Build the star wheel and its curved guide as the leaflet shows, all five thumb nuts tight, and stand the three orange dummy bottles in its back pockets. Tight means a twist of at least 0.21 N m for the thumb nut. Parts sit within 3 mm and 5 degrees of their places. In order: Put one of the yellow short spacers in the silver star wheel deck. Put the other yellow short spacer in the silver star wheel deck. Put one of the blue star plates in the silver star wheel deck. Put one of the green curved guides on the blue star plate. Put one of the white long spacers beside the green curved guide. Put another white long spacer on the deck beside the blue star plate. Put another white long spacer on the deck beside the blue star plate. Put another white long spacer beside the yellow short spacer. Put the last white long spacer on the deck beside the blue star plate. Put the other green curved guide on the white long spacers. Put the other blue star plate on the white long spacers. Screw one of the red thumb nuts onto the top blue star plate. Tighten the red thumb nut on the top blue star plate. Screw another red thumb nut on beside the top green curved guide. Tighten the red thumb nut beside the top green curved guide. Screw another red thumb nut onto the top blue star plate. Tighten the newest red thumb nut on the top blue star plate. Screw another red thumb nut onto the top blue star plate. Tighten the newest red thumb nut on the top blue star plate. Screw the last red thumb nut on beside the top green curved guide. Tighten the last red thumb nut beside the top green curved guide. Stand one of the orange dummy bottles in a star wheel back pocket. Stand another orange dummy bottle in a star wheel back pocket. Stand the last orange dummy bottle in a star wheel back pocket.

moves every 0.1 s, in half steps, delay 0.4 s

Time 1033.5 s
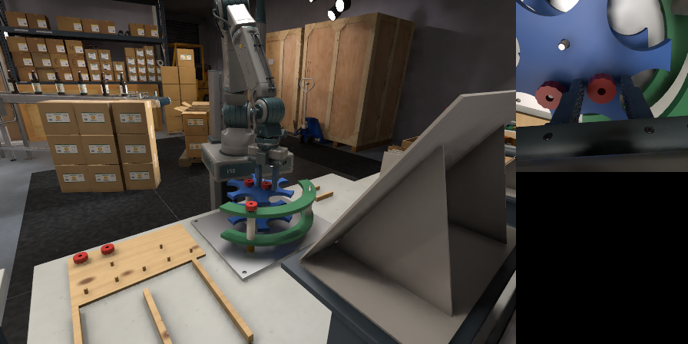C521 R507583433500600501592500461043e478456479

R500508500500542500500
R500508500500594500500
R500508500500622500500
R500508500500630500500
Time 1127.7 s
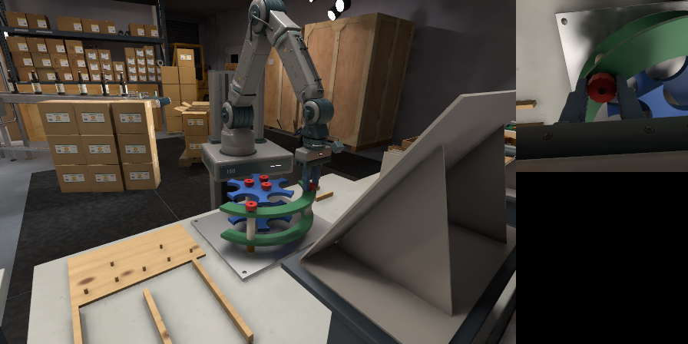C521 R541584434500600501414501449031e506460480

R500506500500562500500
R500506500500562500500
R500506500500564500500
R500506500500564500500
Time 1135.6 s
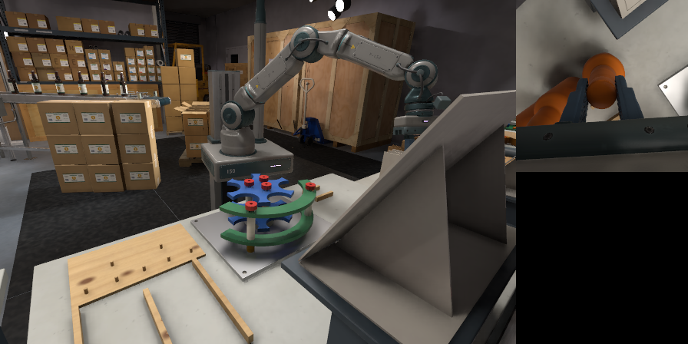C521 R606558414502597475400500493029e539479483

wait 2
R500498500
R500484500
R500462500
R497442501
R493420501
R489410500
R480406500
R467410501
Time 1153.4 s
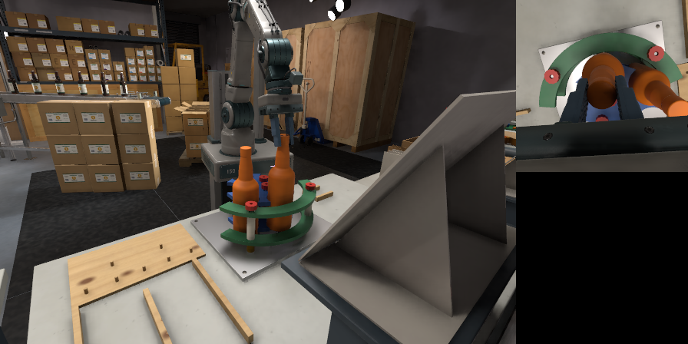C521 R517547418512597479412500452030e487447505

R499518502
R499512502
R497506501500500500500
hold
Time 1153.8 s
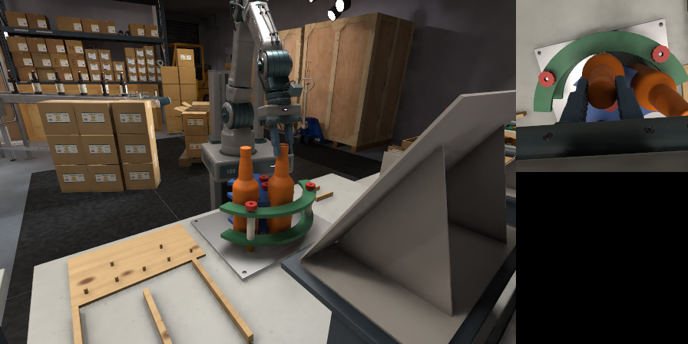C521 R517553419512597479412500452030e488448502

hold
R500506500
R499498502500500500500
hold
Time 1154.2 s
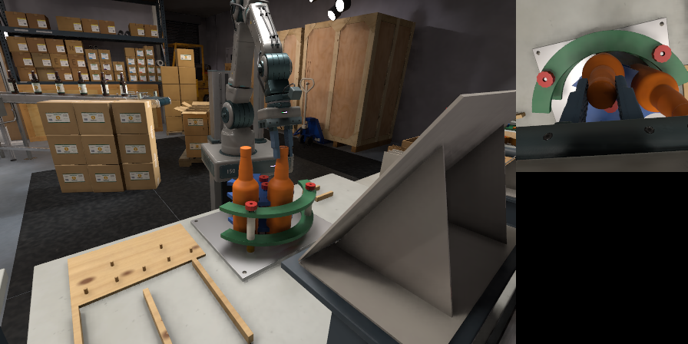C521 R517554419512597478412500452030e489448502

hold
hold
R500502500
R500506500500500500520
hold
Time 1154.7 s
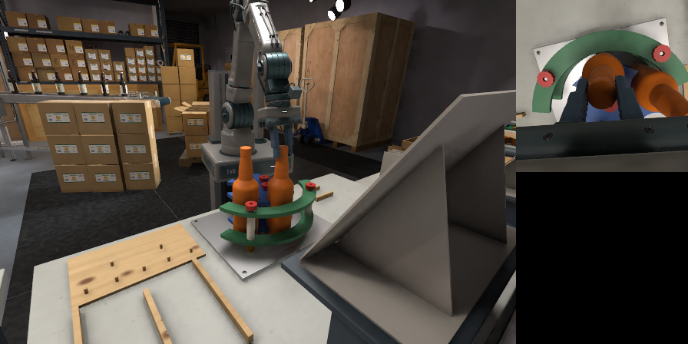C521 R517554419512597478412500452030e489448502

hold
hold
hold
hold
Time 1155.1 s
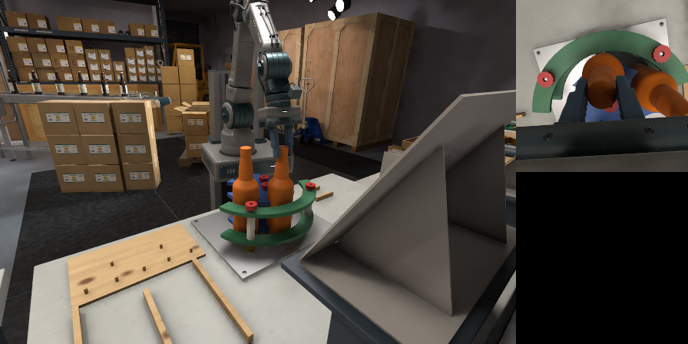C521 R517554419512597478412500452046e489448502

R500504500
R500498500
R500478500
R502462501500500500505
R520458504500496500500
R544464510498492499500
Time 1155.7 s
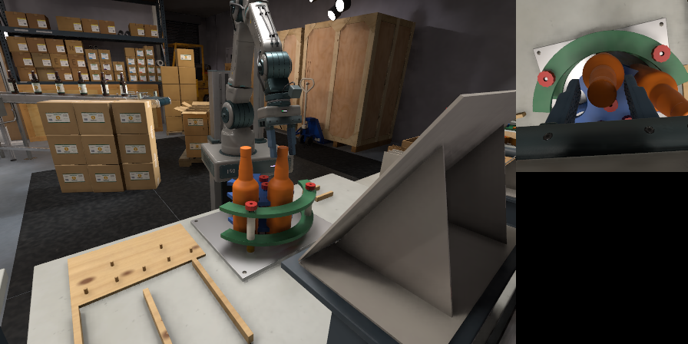C521 R517553419512597478412500452050e489448502

R580474516496488498500
R608482522494486498500
R625494527493484495500
R634500528493484495500
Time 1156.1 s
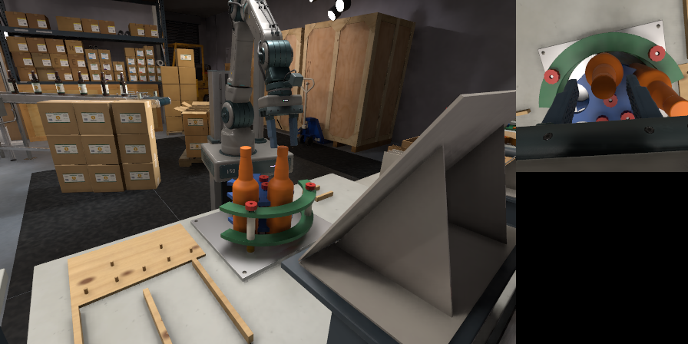C521 R518545419512597478413500452055e487447506

R634502528493482495500
R635504529495482496500
R635504529496482494500
R634504528494482493500
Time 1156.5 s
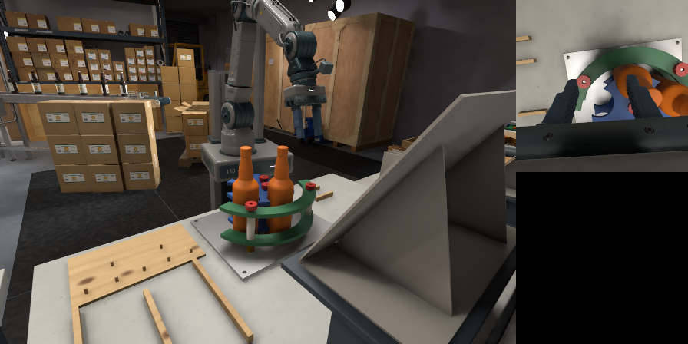C521 R538540423516596476417500444055e489447507

R633504530494482493500
R633504530494482493500
R635504529496482494500
R635504529496482494500
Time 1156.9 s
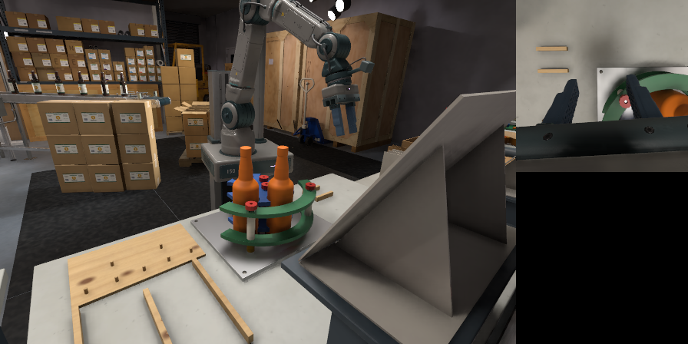C521 R565539428521594475425500434055e498449503

R634506528496482494500
R633504530495484491500
R635504531495484491500
R635504531495482491500
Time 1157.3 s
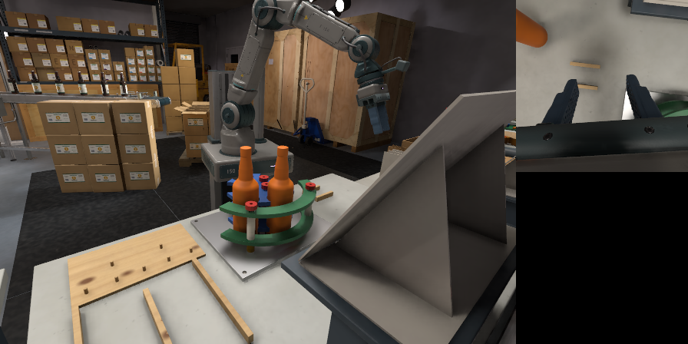C521 R592539434528593475434500425055e509454499

R633510530496482494500
R631514529497482492500
R617524526497484492500
R595532521496486494500
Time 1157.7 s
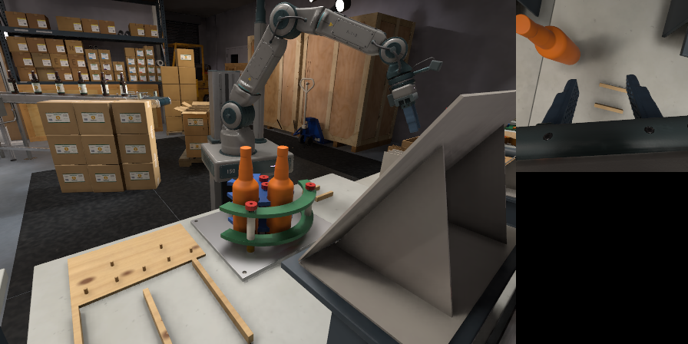C521 R619538440535591476443500418055e524462495

R562536513498490495500
R530534506
R509524499499498497500
hold
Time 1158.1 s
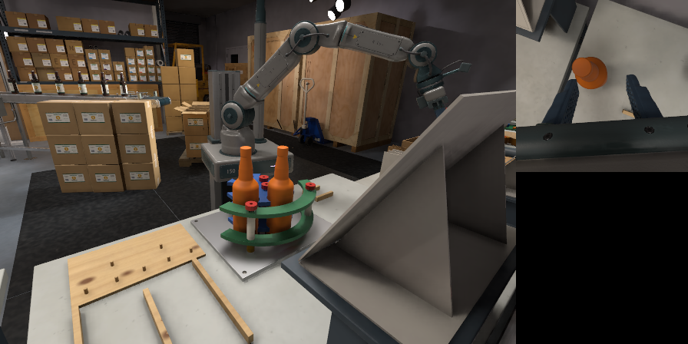C521 R645540446542588479454501411055e540475492

hold
hold
hold
hold
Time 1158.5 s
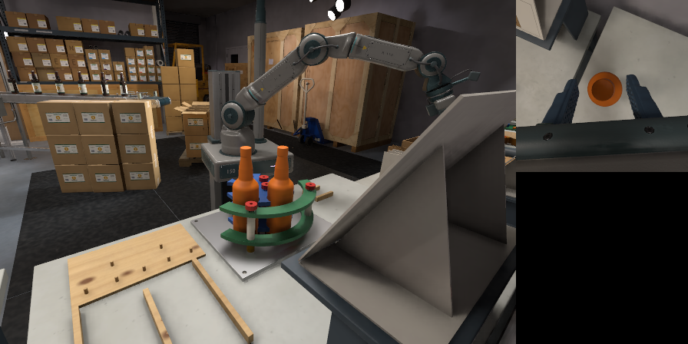C521 R654545448544587480458501409055e546481491

R499520502
R501534503
R501552503
R500560500
R500558500
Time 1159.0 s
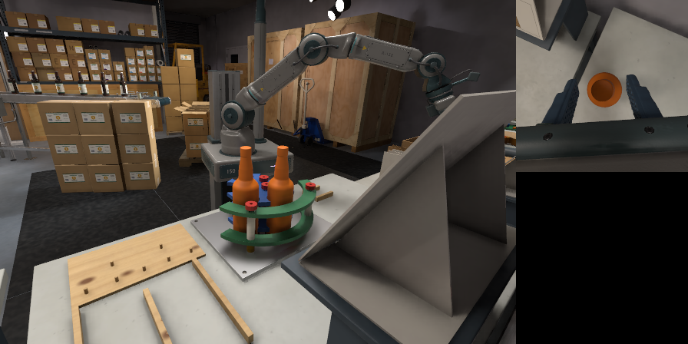C521 R654545448545587480458501409055e546481491

R500544500
R500528500
hold
hold
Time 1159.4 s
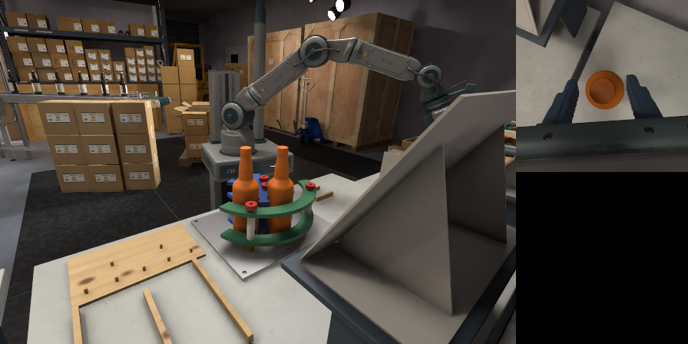C521 R654554448544587480458501409055e547483491

R497508501500500500460
R499508502500500500460
R500508500500500500460
R500508500500500500471
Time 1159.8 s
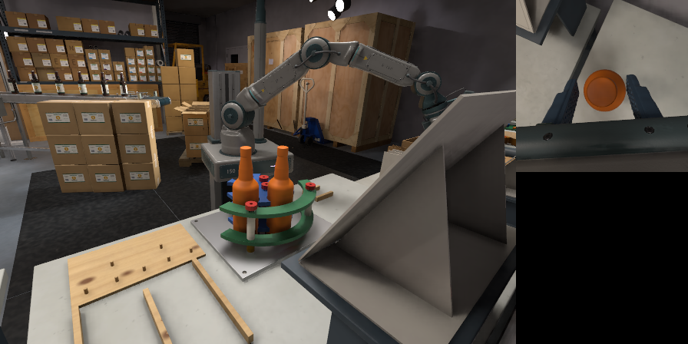C521 R654557448545587480458501409055e548484490

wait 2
R500496500
R500484500
R500462500
R496442500
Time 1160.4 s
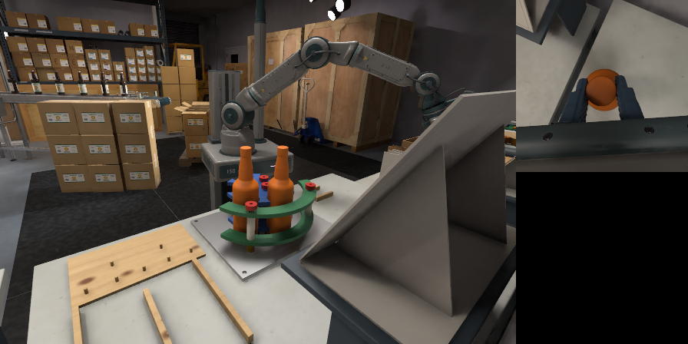C521 R654558448545587480458500409030e548484490

R483424499500498496500
R466420499499496497500
R445426496499496497500
R425442497498496499500e435434514
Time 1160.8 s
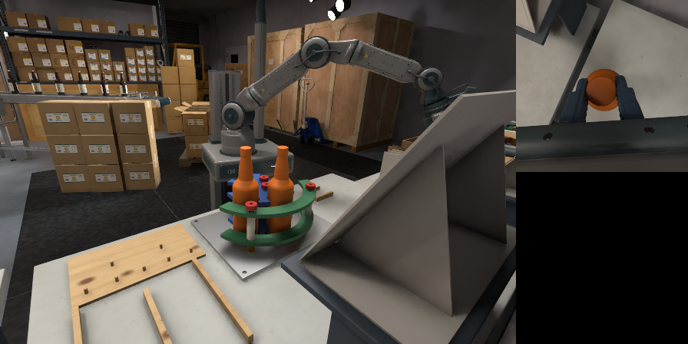C521 R654553448544588480458500409030e548484490

R413454496499496497500e426430516
R405462493498496499500
R403470494500496500500
R402476496499496502500
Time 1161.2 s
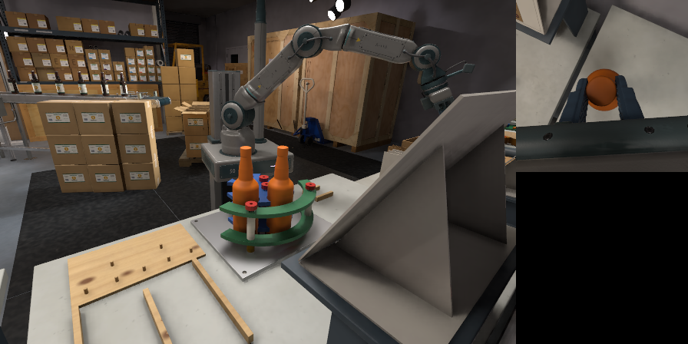C521 R647538448545587481460501408030e541475491

R404480496500496500500
R402480496500496500500
R402480496500496500500
R401480493500496500500
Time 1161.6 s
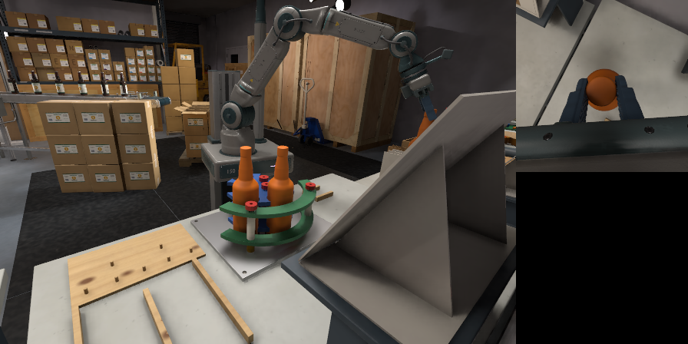C521 R628530446546587482463501407030e525462494

R402480496500496500500
R402480496500496500500
R402480496498496499500
R402480496498496499500
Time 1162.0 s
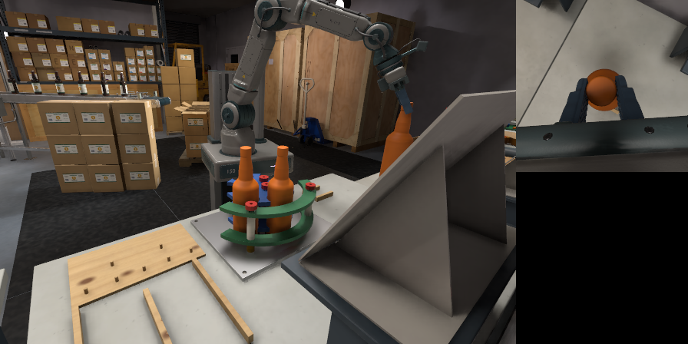C521 R609525446547587484465501406030e509454498

R400482495499496502500
R403482494499496502500
R403482494500496500500
R402480496
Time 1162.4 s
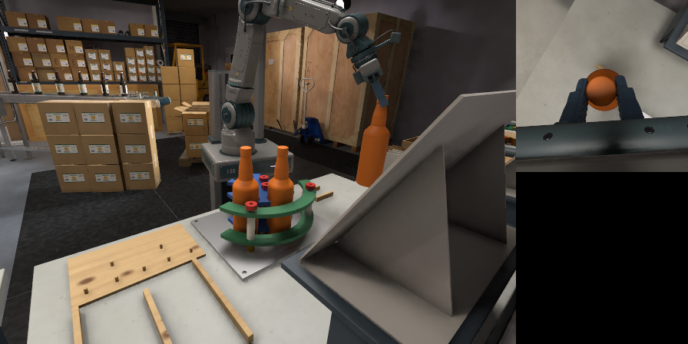C521 R589521445548587485468501405030e496449506

R402480496500496500500
R402480496
R401484493498496499500
R400488495498496499500
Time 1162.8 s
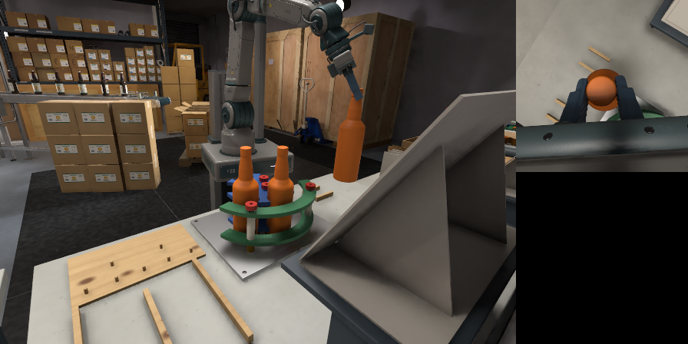C521 R570516444548587487471501404030e486446515

R400496495500496500500
R403506494500496500500
R414528494500496500500
R430544496500496500500
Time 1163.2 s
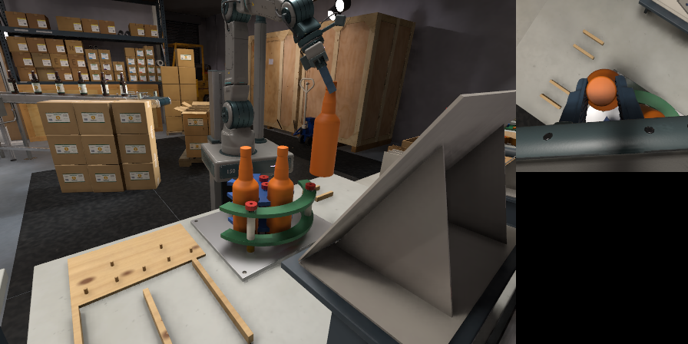C521 R550512443548587488474501404030e478446524

R457548499
R481538499500498500500
R496522500
R499510502
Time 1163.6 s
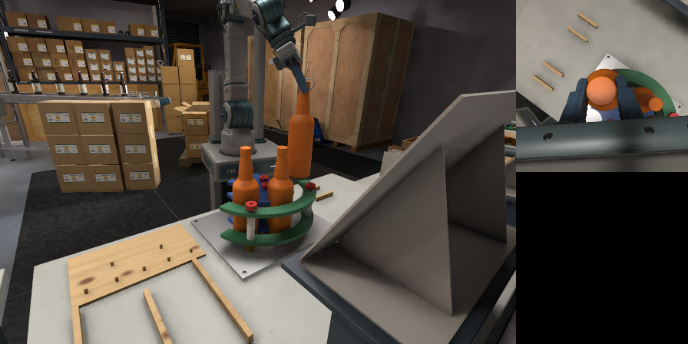C521 R532514442549587489477501403030e474446530

hold
hold
R498510499
R497516501
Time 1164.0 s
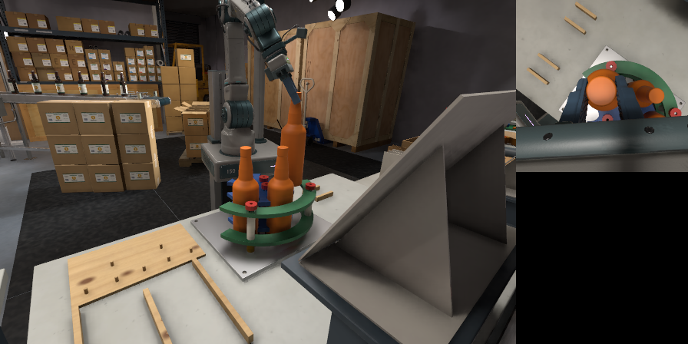C521 R528520442549587490478501402030e474446529

R499524502
R499530502
R499544502
R497554501
R497562501
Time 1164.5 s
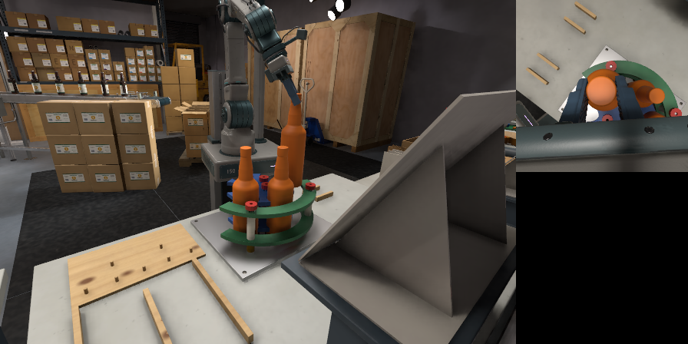C521 R528521442549587489478500403030e474446529

R497562501
R497560501
R497556501
R497544501
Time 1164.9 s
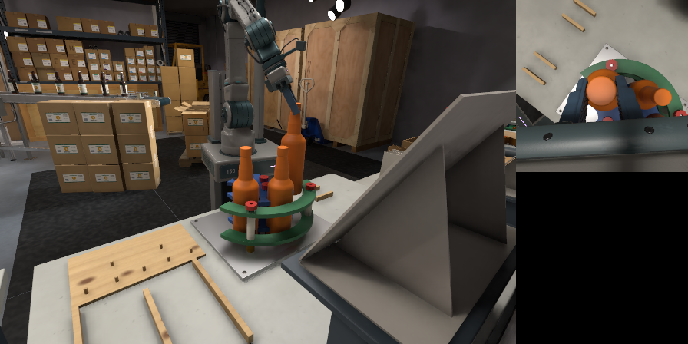C521 R528529442549587489478500403030e475446527

R499536502
R499532502
R498534504
R497536501
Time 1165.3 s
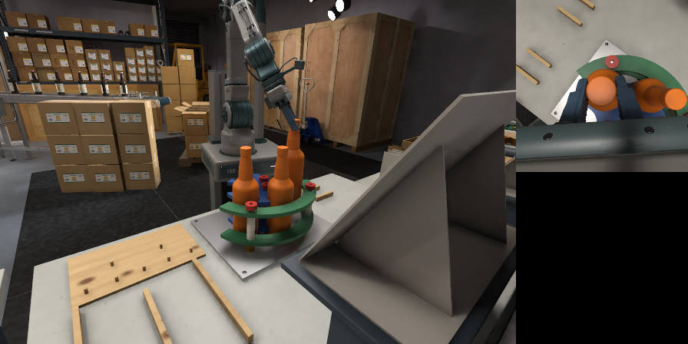C521 R528540442549587489478500403030e477446521

R497538501
R498532499
R497526501
R497520501
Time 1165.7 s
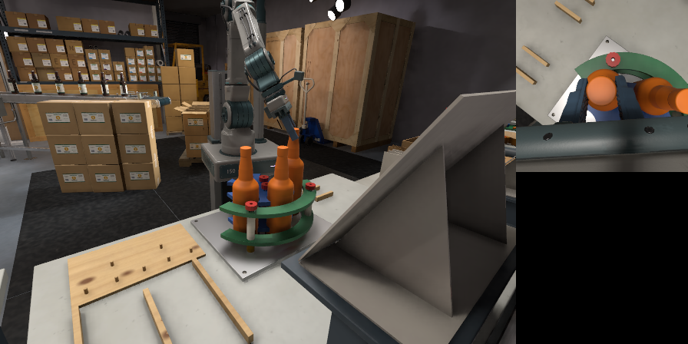C521 R528547442549587489478500403030e479446518

R497516501
R497510501
hold
hold
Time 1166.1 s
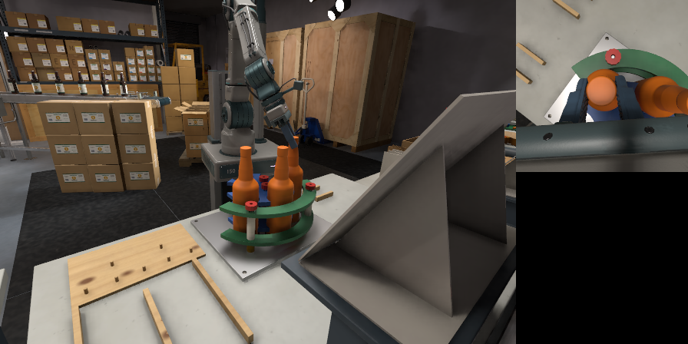C521 R528553442549587489478501403030e481446514

R498498499500500500500
hold
hold
hold
hold
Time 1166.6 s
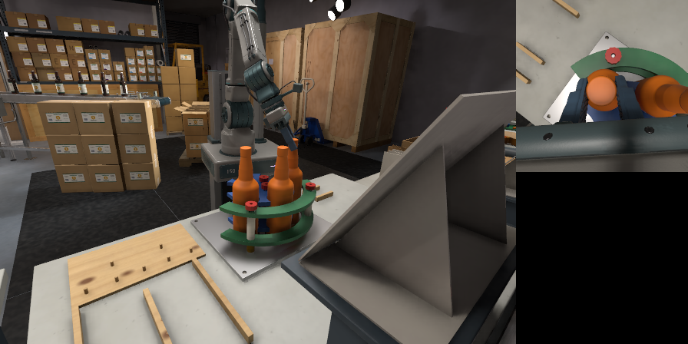C521 R528554442549587489478501403030e481446513

R500508500500500500520
hold
hold
R499506502
hold
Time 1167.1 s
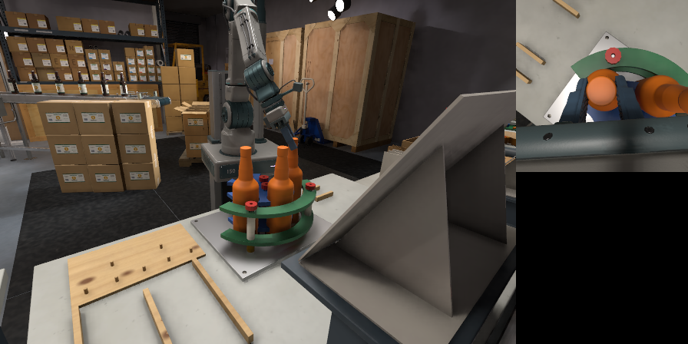C521 R528553442549587490478501403030e481446513

hold
R495498502
R490484502
R482452506
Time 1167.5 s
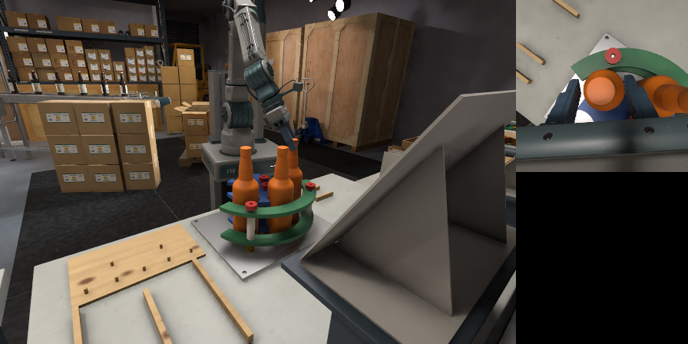C521 R528553442549587489477501403050e481446513

R476428511
R467418523
R462428534
R467450536
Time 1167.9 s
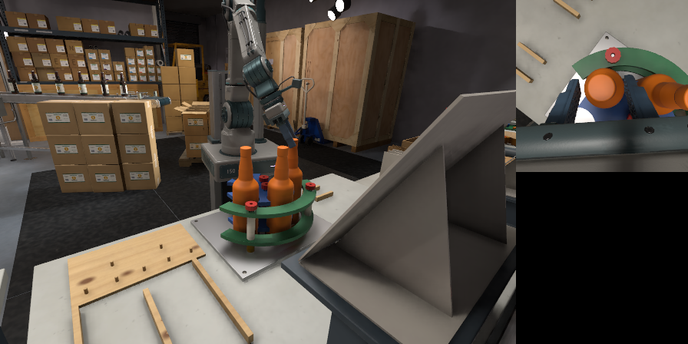C521 R527550442549587489478501403050e480446515

R477472529
R489492515
hold
hold
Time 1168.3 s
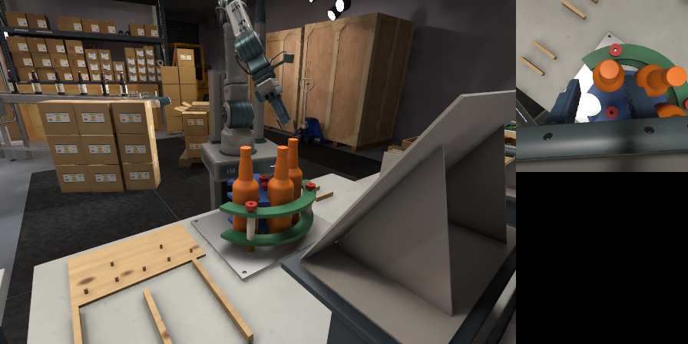C521 R520533447549587489477500403050e473446530

R500508500
hold
hold
hold
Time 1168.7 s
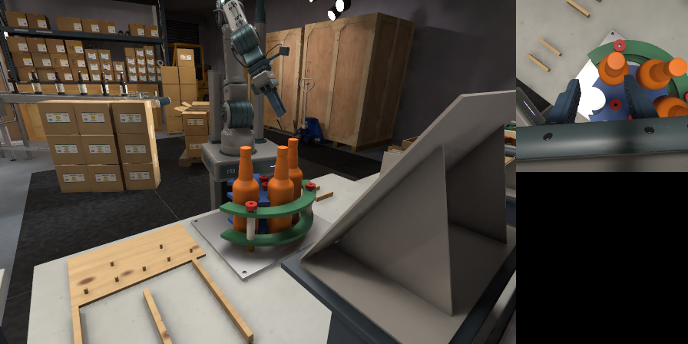C521 R518530450549587489478501403050e471447536

hold
hold
hold
hold
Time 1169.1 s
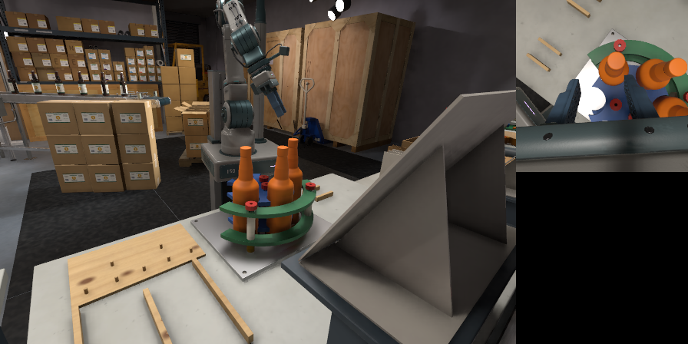C521 R518530450549587490478501403050e471447536

hold
hold
hold
hold
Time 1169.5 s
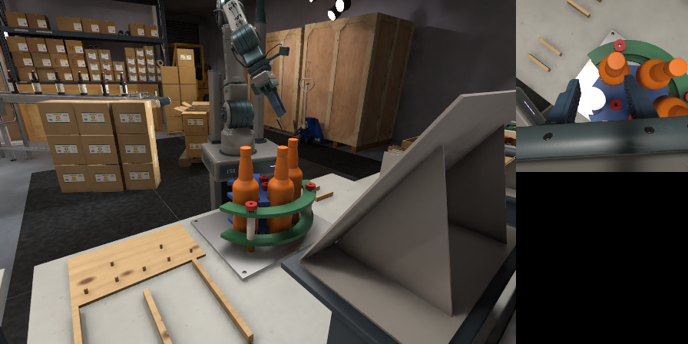C521 R518530450549587490478501403050e471447536

done
